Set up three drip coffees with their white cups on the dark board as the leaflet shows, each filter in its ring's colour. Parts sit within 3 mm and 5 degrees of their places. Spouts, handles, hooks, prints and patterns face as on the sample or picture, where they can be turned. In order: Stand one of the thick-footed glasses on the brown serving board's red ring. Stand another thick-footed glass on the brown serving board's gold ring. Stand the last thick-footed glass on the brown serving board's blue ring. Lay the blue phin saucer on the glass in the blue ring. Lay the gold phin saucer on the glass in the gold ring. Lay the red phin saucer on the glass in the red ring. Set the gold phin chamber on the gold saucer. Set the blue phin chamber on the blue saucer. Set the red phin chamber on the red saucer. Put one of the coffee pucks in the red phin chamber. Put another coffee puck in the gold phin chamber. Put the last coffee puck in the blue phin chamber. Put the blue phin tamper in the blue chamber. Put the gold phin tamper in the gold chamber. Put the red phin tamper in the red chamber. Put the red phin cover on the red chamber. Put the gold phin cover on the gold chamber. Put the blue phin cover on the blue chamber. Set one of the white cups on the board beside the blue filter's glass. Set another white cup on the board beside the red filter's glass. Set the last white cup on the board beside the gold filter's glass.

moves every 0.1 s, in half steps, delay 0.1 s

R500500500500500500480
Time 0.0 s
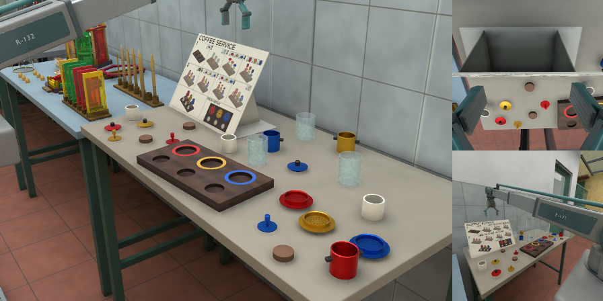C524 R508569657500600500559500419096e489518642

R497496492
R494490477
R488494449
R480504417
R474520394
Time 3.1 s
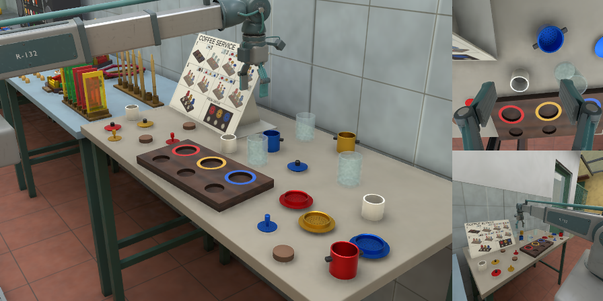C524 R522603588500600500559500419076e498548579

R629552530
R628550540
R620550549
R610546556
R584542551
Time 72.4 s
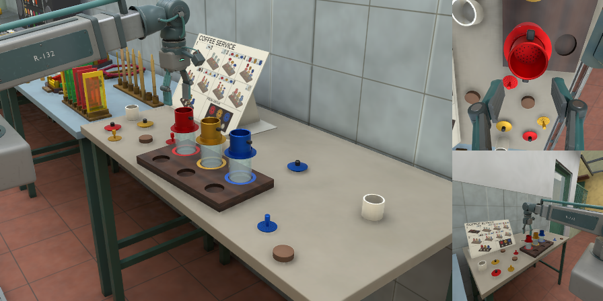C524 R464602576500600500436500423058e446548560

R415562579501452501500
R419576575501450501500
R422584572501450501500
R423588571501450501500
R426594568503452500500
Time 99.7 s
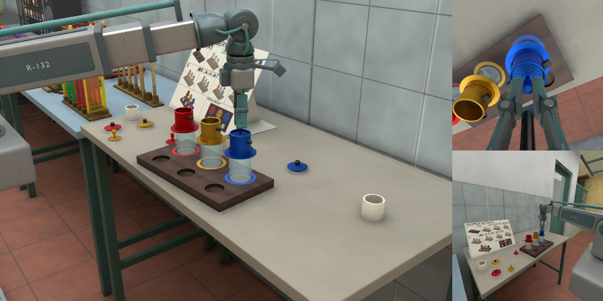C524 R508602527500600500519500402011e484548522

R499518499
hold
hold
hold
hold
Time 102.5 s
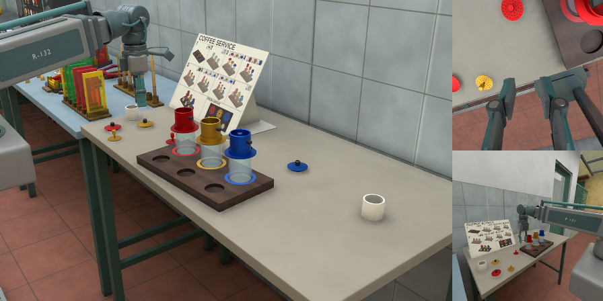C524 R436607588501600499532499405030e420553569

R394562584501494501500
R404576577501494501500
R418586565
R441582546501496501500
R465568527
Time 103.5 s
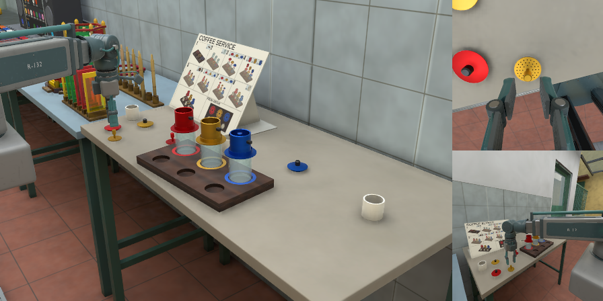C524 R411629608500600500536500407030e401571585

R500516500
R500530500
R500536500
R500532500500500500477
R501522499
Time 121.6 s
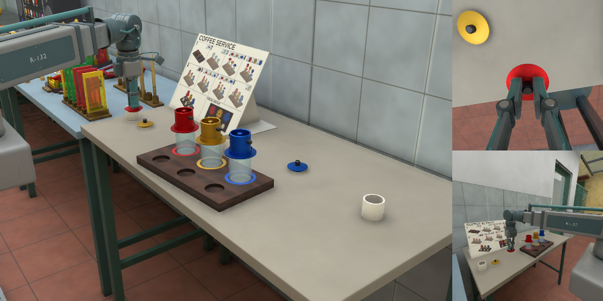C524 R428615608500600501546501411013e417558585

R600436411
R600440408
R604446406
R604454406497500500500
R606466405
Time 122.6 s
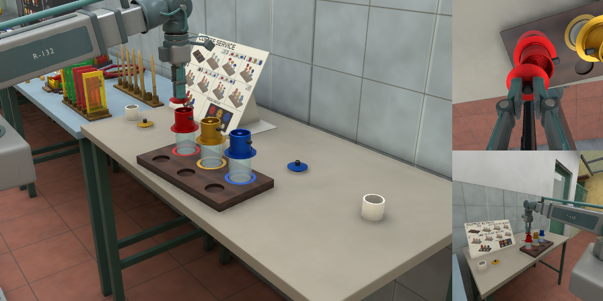C524 R469598572500600500546500411013e449545558

hold
hold
hold
R500508500
R500516500501500501500
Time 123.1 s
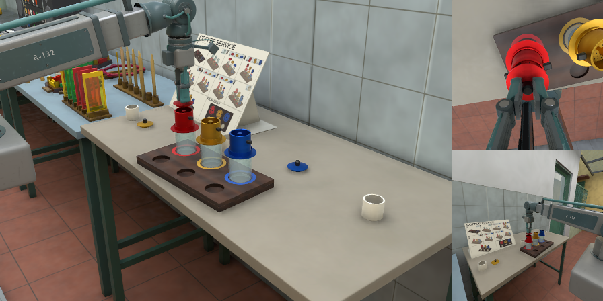C524 R470599570500600500546500411013e450546557

R501522501
R501520501
R500518500
R500516500501500499511
hold
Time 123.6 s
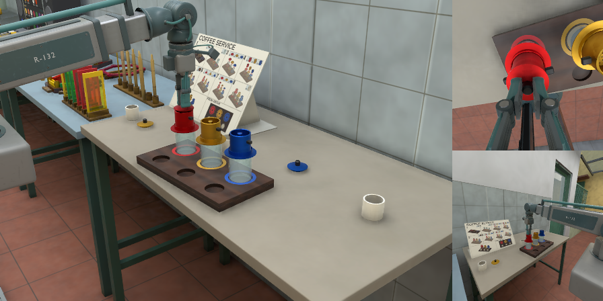C524 R470602570499600500546500411013e450549556

hold
hold
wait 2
R500486500
R499470504
R492454520
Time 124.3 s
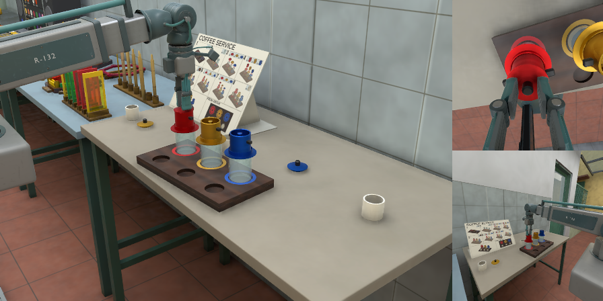C524 R470604570500600501546501411024e450550556

R482452541500500500508
R467470574
R456498597
R452534610499500501500
R452564607
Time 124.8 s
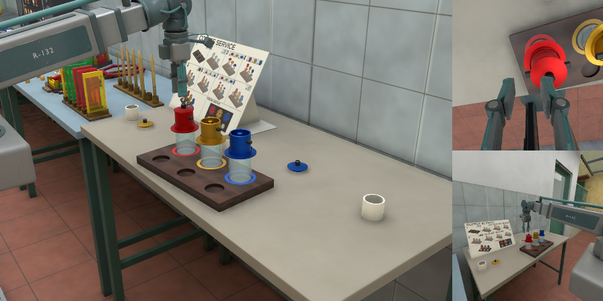C524 R466597580500600500546500411032e447544564

R459592591
R467610574
R475622554
R484624537
R489606520
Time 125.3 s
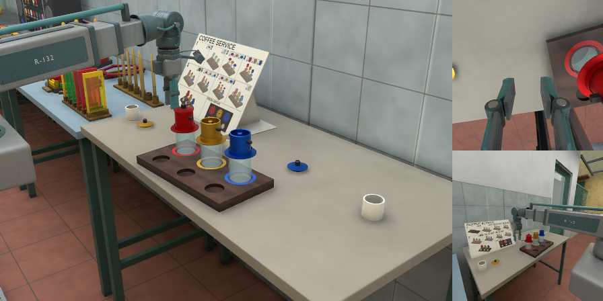C524 R459614598500600499546500411032e442558580

R494580509
R497546503
hold
hold
hold
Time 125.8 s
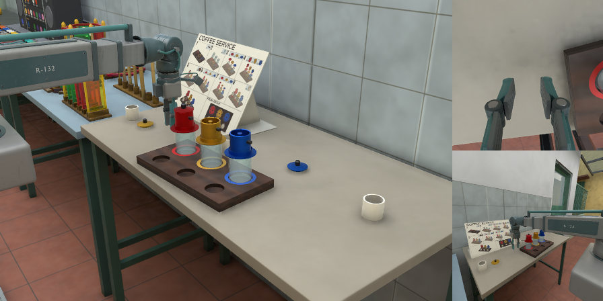C524 R457629600500600500546500411032e441571582

hold
B500504500
B500515500
B500530500
R497502503499500499500 B500544500
B500554500
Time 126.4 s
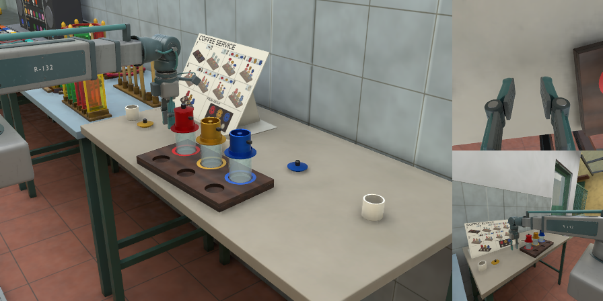C524 R455630603499600500546501411032e437571587

B500559500
B500559500
B500555500
B500546500
B500534500
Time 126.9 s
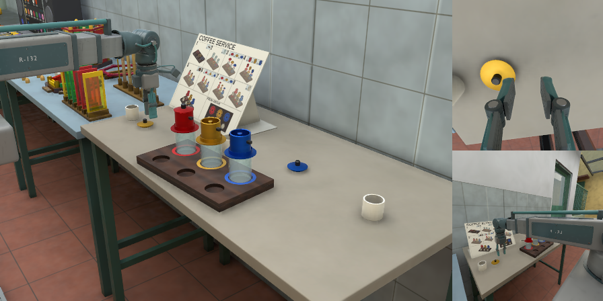C524 R436630629500600500546500411032e419571611

B500518500
hold
hold
hold
hold
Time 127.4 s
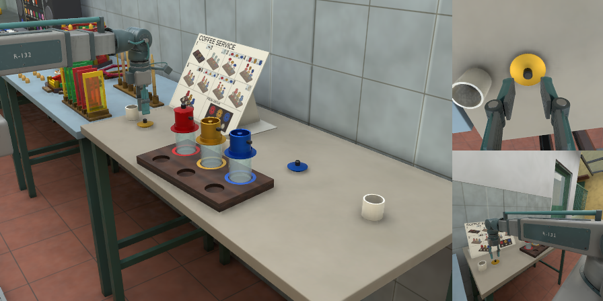C524 R431630636500600500546500411032e414571618

hold
hold
R500514500
R500528503
R500540503
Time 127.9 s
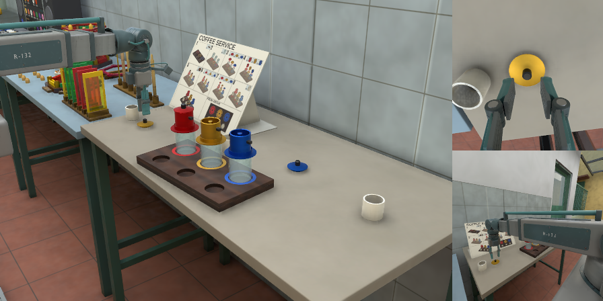C524 R431631636500600500546500411032e414572618

R500540503
R500534500
R500526500500500500476
R500516500
R500510500
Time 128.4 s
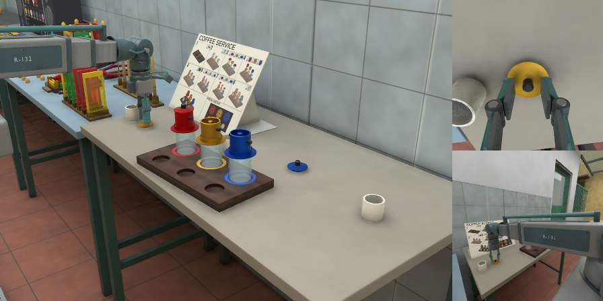C524 R431638637500600500546500411030e414578619

hold
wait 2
R500502500500500500494
hold
hold
R501488499
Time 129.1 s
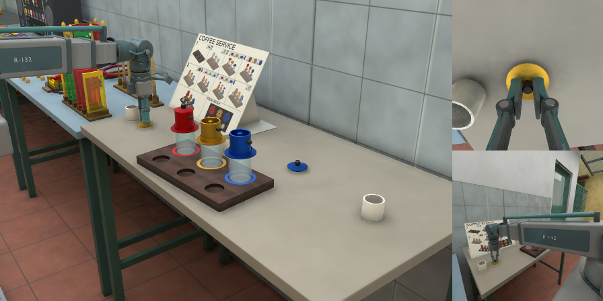C524 R431638637500600500546500411013e414578619

R504470496
R514444480
R526424459
R543416436
R554414418
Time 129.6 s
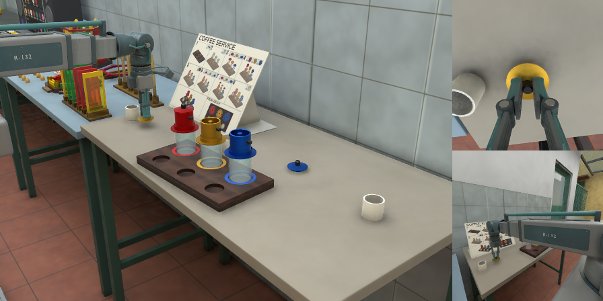C524 R432633635500600500546500411013e415573616

R561418408
R563420403
R565424401
R566426400
R568428398
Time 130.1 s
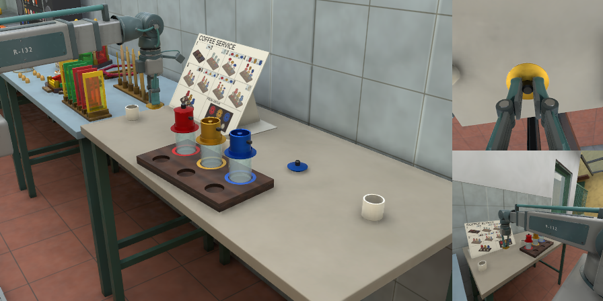C524 R443616618500600500546500411013e425559601

R568430398
R569432397
R570434396
R572436394500500500500
R570440393
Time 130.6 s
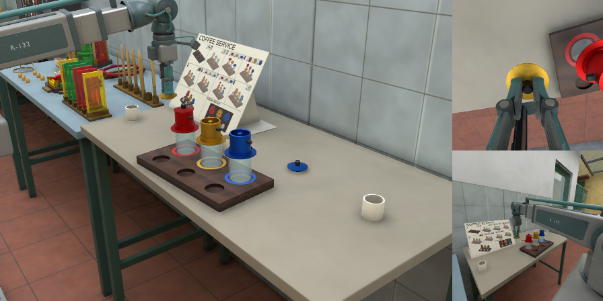C524 R458601596500600500546500411013e436547584

R572444391
R573450390
R574458388
R576468387
R576484384
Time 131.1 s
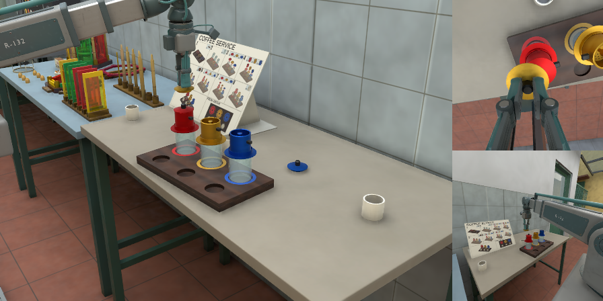C524 R472590574500600501546501411013e449538567

R576502387
R568532398
R557554416
R537564441
R522558466
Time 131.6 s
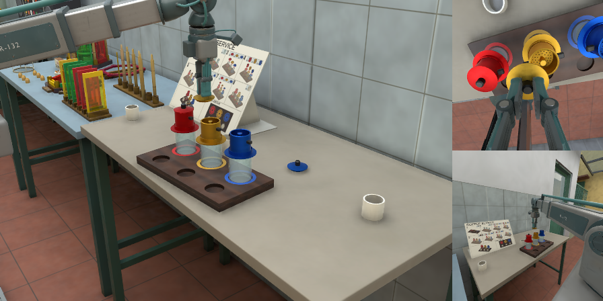C524 R486591553499600501546501411013e462539549

R508538486
hold
hold
R500502500
hold
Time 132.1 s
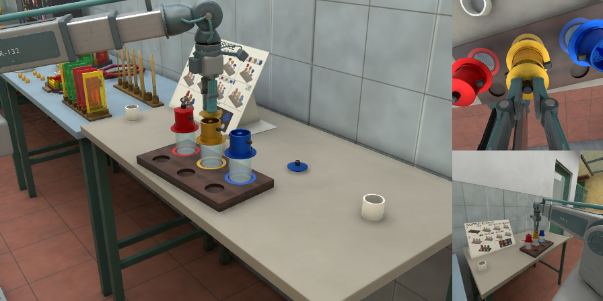C524 R489599548500600500546500411013e465545546

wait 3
R501500499
hold
hold
R501508499
R500516500
R500520500
R500520500
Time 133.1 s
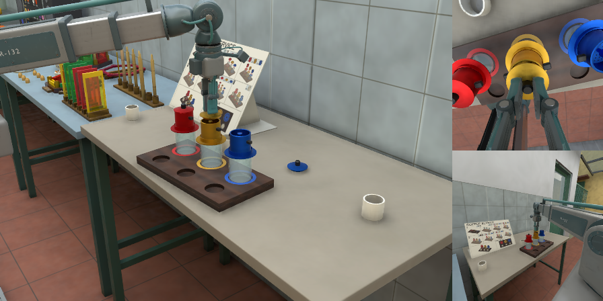C524 R489600548500600500546500411013e465546545

R500518500
R500516500499500499511
hold
hold
hold
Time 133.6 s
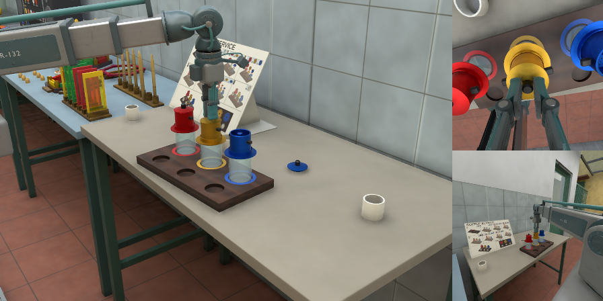C524 R489604548500600500546500411018e465549546

hold
hold
R501484499
R506468500501500499508
R523454500
R544454501
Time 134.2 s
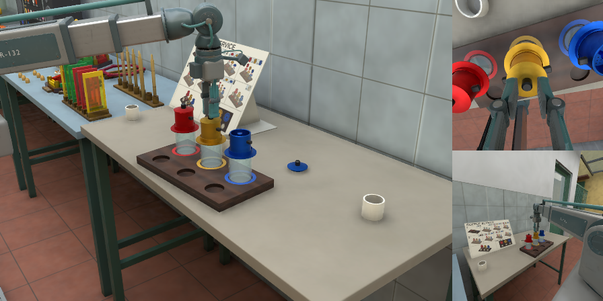C524 R490602548501600500546499411024e465548546

R579480501
R606510502
R622546504
R626568505
R623584505
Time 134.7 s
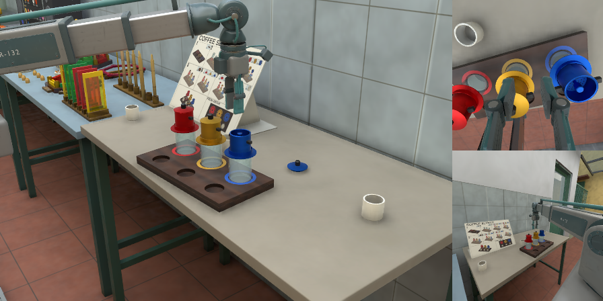C524 R507601548501600500546500411032e480545546

R620590505500500500500
R617594505
R617594505
R616590504
R610586504
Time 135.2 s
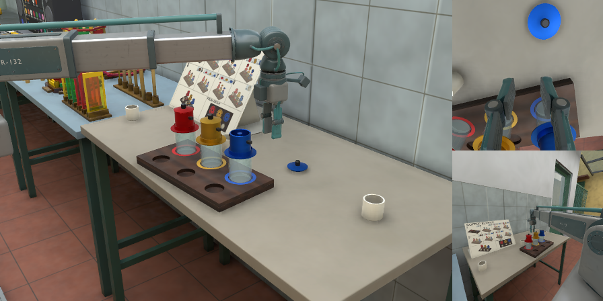C524 R529617549500600500546500411032e504560547

R592572503
R568554502
R540532502
hold
hold
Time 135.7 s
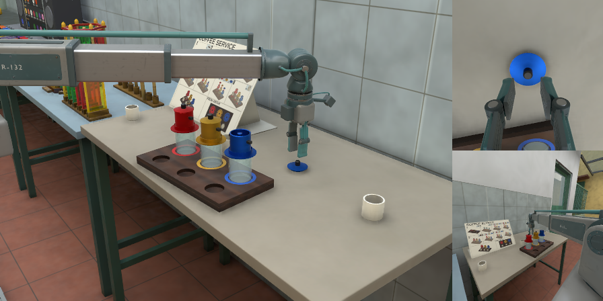C524 R547631550500600500546500411032e521572547

hold
hold
R501512499
R501524499501500501500
R501536499
R500538500
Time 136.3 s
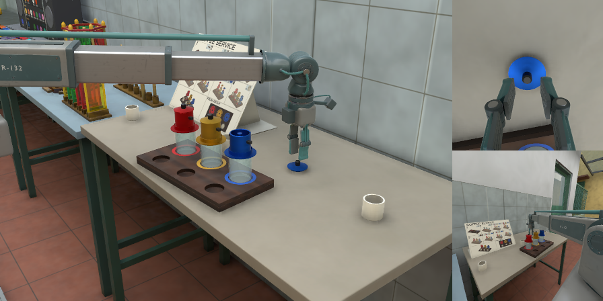C524 R547633550500600500546500411032e522574547

R500532500
R500522500500500500476
R500514500
hold
hold
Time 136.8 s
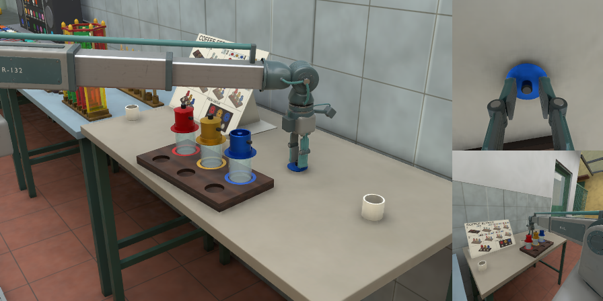C524 R547638550500600501546501411023e522579547

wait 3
R500502500500500500494
hold
hold
R500486500
R499468499
R496436496
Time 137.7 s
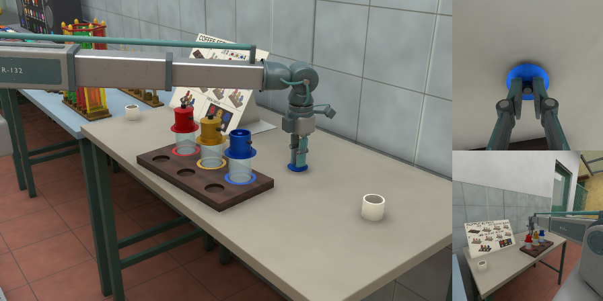C524 R547638550500600501546501411013e522579547

R489408492
R476388485
R461380477499500501500
R443382467
R431388459
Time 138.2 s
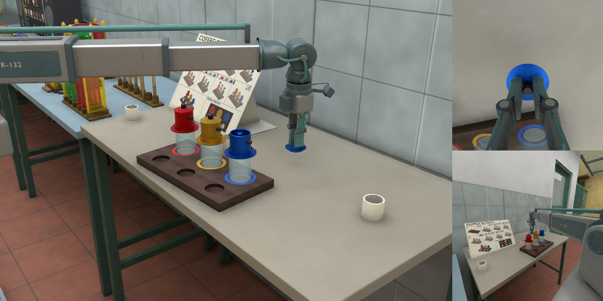C524 R544621548500600501546501411013e519564545

R419398452
R407410446499500499500
R399424441
R393438438
R391460437
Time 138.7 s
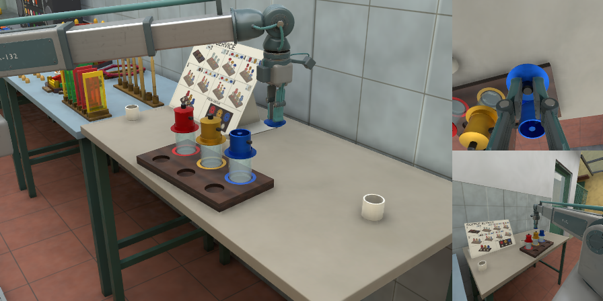C524 R530602539500600500546500411013e503546537

R397482440
R419506452
R447522468
R474522483
hold
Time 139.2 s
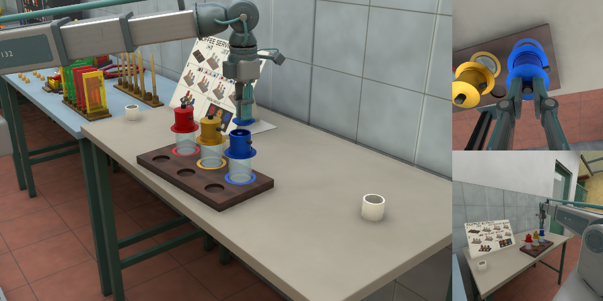C524 R509597528501600500546500411013e484544528

hold
hold
hold
R499508501
R499516501
R499520501
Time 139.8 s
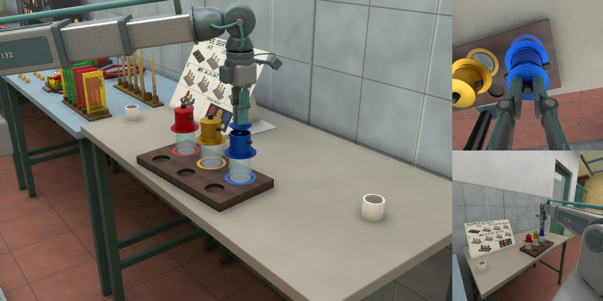C524 R508599527500600500546500411013e483545527

R500520500
R500518500
R500516500501500501511
hold
hold
